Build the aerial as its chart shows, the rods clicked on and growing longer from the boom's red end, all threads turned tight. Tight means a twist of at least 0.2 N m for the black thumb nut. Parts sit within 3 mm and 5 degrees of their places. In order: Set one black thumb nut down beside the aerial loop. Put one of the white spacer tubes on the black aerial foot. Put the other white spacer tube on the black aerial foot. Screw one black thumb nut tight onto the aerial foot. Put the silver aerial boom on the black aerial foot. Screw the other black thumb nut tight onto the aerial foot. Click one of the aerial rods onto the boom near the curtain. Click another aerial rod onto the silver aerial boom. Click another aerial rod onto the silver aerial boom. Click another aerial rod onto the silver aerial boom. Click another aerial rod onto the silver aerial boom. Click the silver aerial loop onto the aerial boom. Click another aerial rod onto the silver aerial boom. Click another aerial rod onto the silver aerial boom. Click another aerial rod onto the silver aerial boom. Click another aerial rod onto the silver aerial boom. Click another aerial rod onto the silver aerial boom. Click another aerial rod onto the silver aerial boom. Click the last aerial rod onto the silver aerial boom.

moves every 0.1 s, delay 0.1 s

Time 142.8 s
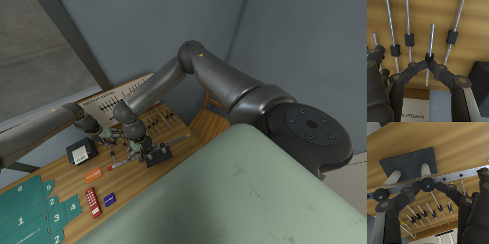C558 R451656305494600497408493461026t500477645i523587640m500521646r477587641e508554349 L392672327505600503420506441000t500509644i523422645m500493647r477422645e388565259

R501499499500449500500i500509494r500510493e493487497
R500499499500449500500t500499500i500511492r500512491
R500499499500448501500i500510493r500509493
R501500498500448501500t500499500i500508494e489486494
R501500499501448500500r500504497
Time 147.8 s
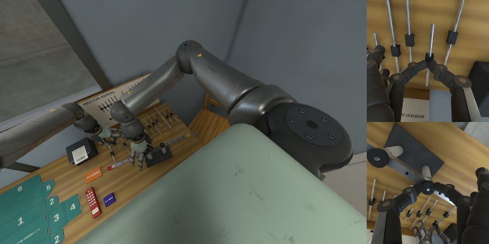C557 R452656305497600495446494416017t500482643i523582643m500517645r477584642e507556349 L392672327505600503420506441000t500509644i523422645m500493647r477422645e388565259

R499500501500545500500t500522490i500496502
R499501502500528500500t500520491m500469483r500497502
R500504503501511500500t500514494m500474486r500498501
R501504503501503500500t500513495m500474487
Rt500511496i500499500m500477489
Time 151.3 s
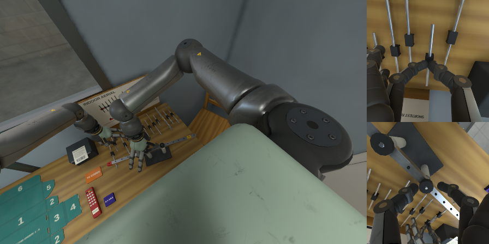C557 R451656306499600494475494403032t500474645i523602629m500524646r477603629e507554348 L392672327505600503420506441000t500509644i523422645m500493647r477422645e388565259

R501500500500501500500t500503500m500497500
Rt500505500m500496500
R501500500500502500500t500505500m500496500
R500500500500504500500t500505500m500496500
R500500499500510500500t500499500m500496500
R501500499500517500500t500503499m500497499e500501500
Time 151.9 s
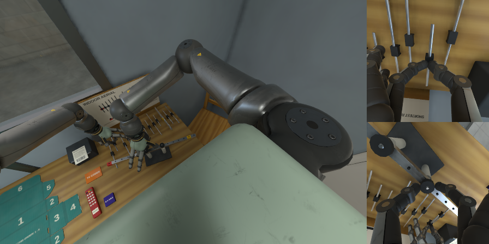C558 R451656306499600494470494405023t500478645i523602629m500519646r477603629e507554348 L392672327505600503420506441000t500509644i523422645m500493647r477422645e388565259

R501500499500525500500t500513495i500496503m500482493r500496503
R501500499501532500500t500524490i500494505m500469484r500494505
R500500500501535500500t500526488i500494505m500466481r500494505
R499499501500533500500t500525488i500494505m500465480r500494505
R498499502500520500500t500525488i500494505m500464479r500494505
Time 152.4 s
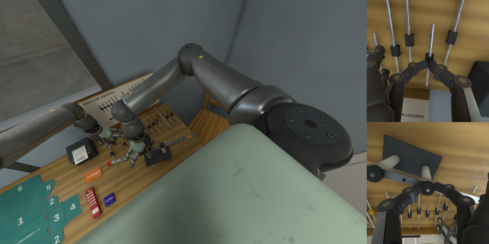C557 R451656306496600496423494437017t500481644i523596634m500516645r477596634e509558349 L392672327505600503420506441000t500509644i523422645m500493647r477422645e388564259

R498499502501508500500i500493505r500493505
R499499502i500493504r500493504
Ri500493504r500493504
Ri500493504r500493504
Rt500522490i500494503m500468482r500494503
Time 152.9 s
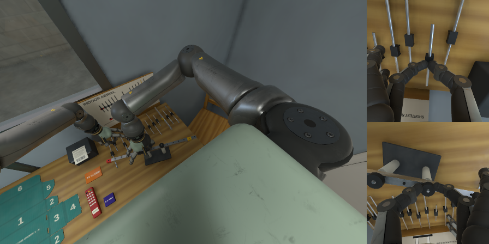C557 R451656306496600497418495442016t500482644i523587641m500516645r477587640e509558348 L392672327505600503420506441000t500509644i523422645m500493647r477422645e388565259

Rt500510496i500499500m500484494r500499500
Rt500499500i500504498m500499500r500504498
R501499500m500501500
hold
Rt500500499
Rt500498500m500500499
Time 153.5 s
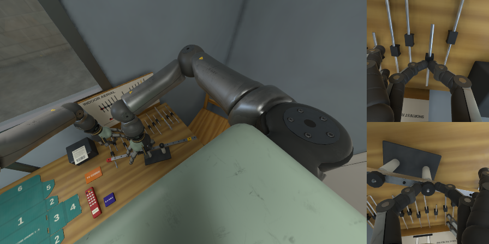C557 R451656306496600497418495442022t500479644i523588640m500519646r477588640e509558349 L392672327505600503420506441000t500509644i523422645m500493647r477422645e388564259

Rt500497500m500502500
Rt500497500m500502500
Rt500499500
Ri500501499r500501499
R500499500499500501500t500499500i500508495m500502500r500507495
R498498502t500498501i500511492m500502501r500511492
R499498502499500501500i500510492m500502501r500511492
Rt500498501i500504496m500502501r500508494
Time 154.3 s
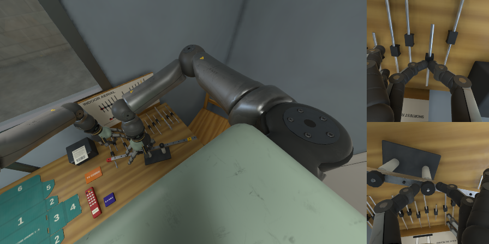C557 R450656307495600496418494443028t500476644i523596635m500522646r477593636e510558349 L392672327505600503420506441000t500509644i523422645m500493647r477422645e388564259

Ri500508493r500505496
hold
Ri500507494
R500499499500499500500r500501499
R500499499500497500500i500501499
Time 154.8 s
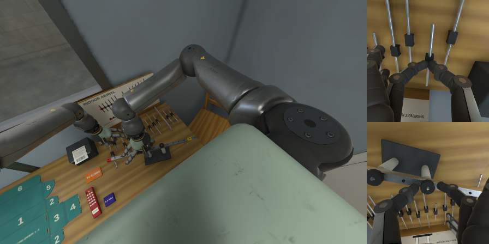C557 R450656307495600495418493443031t500475645i523602630m500524647r477602630e510558349 L392672327505600503420506441000t500509644i523422645m500493647r477422645e388564259

R501500499500489501500
R501500499500480501500
R501499499500474500500
R501499500500471500500e494491498
R500499500500470500500
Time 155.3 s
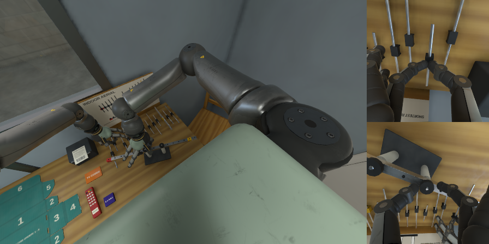C558 R450656307496600494436493423031t500475645i523602629m500524647r477602629e509557349 L392672327505600503420506441000t500509644i523422645m500493647r477422645e388564259

R500499499500470501500
R501500499500479500500
R501499499500491500500
hold
hold
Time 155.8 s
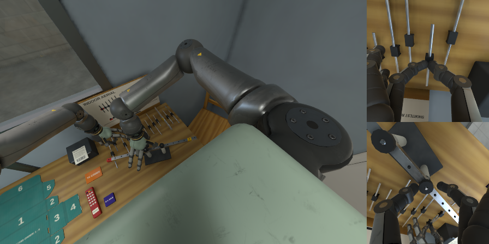C557 R450656307499600492473492404031t500475645i523602629m500524647r477602629e507554348 L392672327505600503420506441000t500509644i523422645m500493647r477422645e388565259

R501499500501501500500t500501500m500499500
Rt500504500m500495500
R501499500501502500500t500505500
R501500500501504500500t500505500m500495500
R501500500501510500500t500503499m500496499
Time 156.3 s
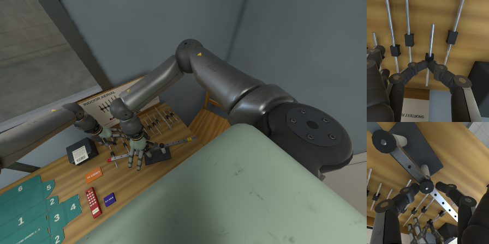C557 R450656307498600494471493404025t500477645i523602629m500520647r477602629e507554348 L392672327505600503420506441000t500509644i523422645m500493647r477422645e388565259

R500499499500517500500t500511496i500497502m500483493r500496503
R500499499500526500500t500522490i500494505m500468483r500494505
R501499500501532500500t500529485i500494505m500459474r500494505e501505500
R501499500501534500500i500494505r500494505
R500499500501533500500t500529485i500494505m500459474r500494505
